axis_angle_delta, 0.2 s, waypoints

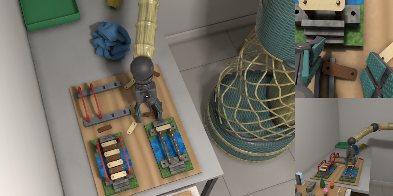R 656 356 837, -13 40 -91, 99 5 -12, 69. Camera 710 1081 2299, -3 -48 -88, -100 3 2

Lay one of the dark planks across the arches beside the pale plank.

position: 0.0 0.0 0.0; rotation: 0.01 0.03 1.00 0.5; gripper: 4.7
